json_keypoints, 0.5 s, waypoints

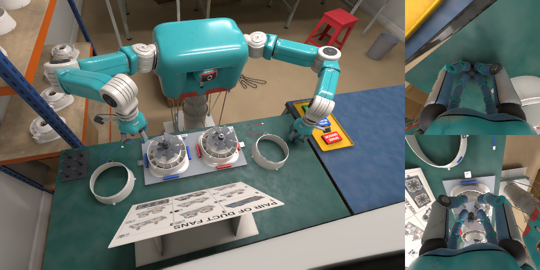R 449 -340 175, 0 0 -100, -60 80 0, 29, tips 0 -21 123, 21 0 123, 0 21 123, -21 0 123. L 514 324 16, 1 -1 -100, 99 16 1, 16, tips 0 14 123, 14 0 124, 0 -15 123, -14 0 124. Base. Camera 846 -262 764, -50 20 -84, 28 96 6
{"right": {"points": [448.8, -340.4, 295.0, 463.5, -359.5, 175.0, 434.5, -320.6, 175.1], "thumb": [0.0, -21.0, 123.1], "index": [21.2, 0.0, 123.1], "middle": [0.0, 21.0, 123.4], "ring": [-20.9, 0.0, 123.2]}, "left": {"points": [512.6, 324.7, 136.2, 531.3, 327.0, 16.4, 496.2, 321.3, 16.1], "thumb": [0.0, 13.7, 123.3], "index": [14.1, 0.0, 124.0], "middle": [0.0, -15.2, 123.5], "ring": [-14.3, 0.0, 123.9]}, "base": [0.0, 0.0, 0.000]}

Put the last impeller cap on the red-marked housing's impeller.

{"right": {"points": [448.8, -339.9, 295.4, 463.3, -359.0, 175.4, 434.4, -320.5, 175.4], "thumb": [0.0, -20.4, 122.6], "index": [21.8, 0.0, 122.7], "middle": [0.0, 21.1, 123.4], "ring": [-21.0, 0.0, 123.1]}, "left": {"points": [512.8, 316.9, 155.1, 523.6, 318.8, 35.1, 503.3, 315.5, 35.0], "thumb": [0.0, -6.9, 109.8], "index": [-15.1, 0.0, 102.0], "middle": [0.0, 15.1, 101.8], "ring": [15.8, 0.0, 102.0]}, "base": [0.0, -0.1, 0.002]}
